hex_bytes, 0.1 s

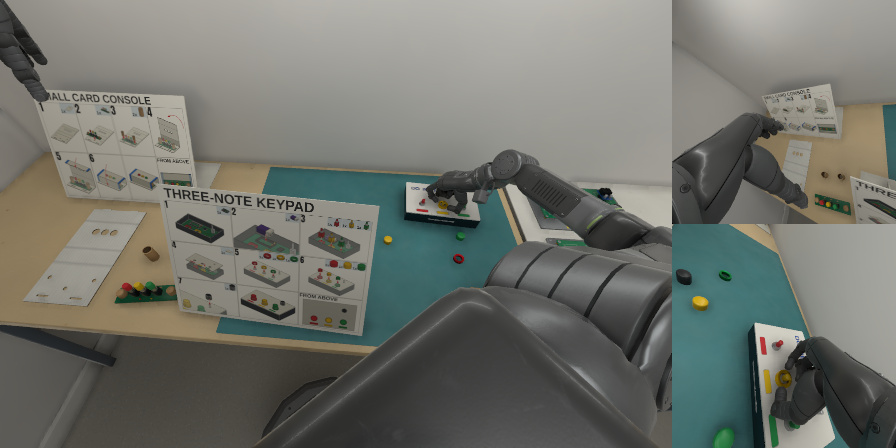R 302 607 527, 0 100 0, -73 0 68, 17, tips 16 25 107, 17 69 108, 6 45 63, -10 41 57, -22 42 51. L -400 176 387, 0 100 0, 57 0 -82, 96, tips 15 12 123, 21 -106 124, 4 -106 125, -13 -107 122, -28 -104 102. Base. Head -35 52. Camera 643, 0 80 61, 100 0 0

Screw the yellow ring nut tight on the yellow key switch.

800800800800800800D27800800800800800800800800800800800800800800800800800800800800800000800800800800800800800800800800800800800800800800800800800800
